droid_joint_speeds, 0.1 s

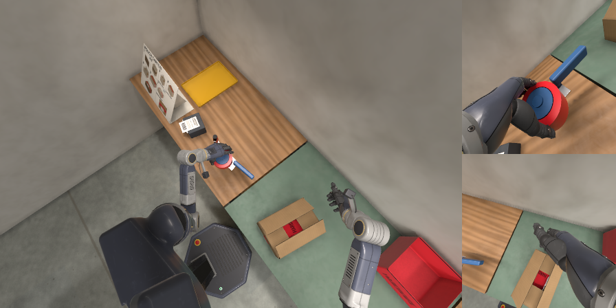R joints 15 89 -70 59 88 -81 51, 585 11 410, -42 43 -80, 90 9 -43, 0, tips 64 95 79, 24 81 104, 4 84 111, -13 78 106, -32 69 91. L joints 84 9 -25 108 41 -88 -50, 362 442 205, 15 1 -99, -99 2 -15, 96, tips 17 7 124, 22 -113 121, 3 -107 125, -13 -100 122, -28 -100 105. Torso joints 703. Base. Camera 262 87 1266, 14 31 -94, 86 -51 -4

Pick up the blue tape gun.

[0.00, 0.00, 0.00, 0.00, 0.00, 0.00, 0.00, 1.00, 0.000, 0.000, 0.000, 0.000, 0.000, 0.000, 0.000, 0.000, 0.000, 0.000, 0.000, 0.000, 0.000, 0.000, 0.000, -0.23, -0.26, -0.12, 0.45, 0.08, 0.12, 0.11, 0.10, 0.000, 0.000, 0.000, 0.000, 0.000, 0.000, 0.000, 0.000, 0.000, 0.000, 0.000, 0.000, 0.000, 0.000, 0.000, 0.000, 0.000, 0.000, 0.00]
